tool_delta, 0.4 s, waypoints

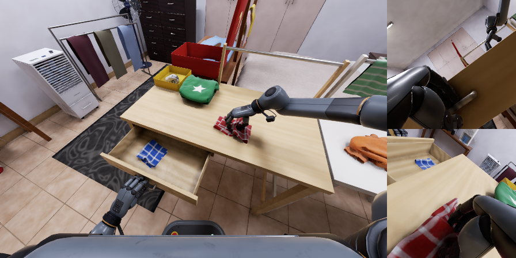R 211 510 440, -4 100 -5, -95 -2 32, 37, tips 17 21 123, 26 74 125, 6 75 124, -15 74 121. L -219 610 185, 36 57 74, -23 82 -52, 22, tips 17 -27 124, 25 -66 125, 6 -66 125, -14 -66 121. Base. Head 0 50. Camera 1310, 0 77 64, 100 0 0

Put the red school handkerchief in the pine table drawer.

R499500507497500502466t502522495i499487497m500492498r500492500 L500500500500500500501t500500500i500500500m500499500r500500500 B500500500
